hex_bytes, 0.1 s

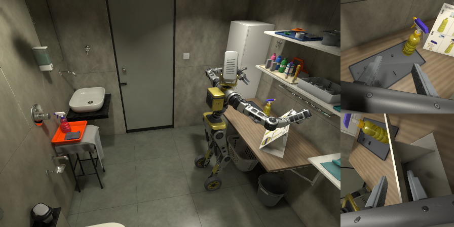R 1034 936 1361, -3 71 71, 72 50 -48, 40. L 861 845 1946, 67 62 -41, -52 0 -86, 60. Base. Camera 2003, 0 54 84, 100 0 0

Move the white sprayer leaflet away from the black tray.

7FF800805800800800FFF800800800800800800752800800800
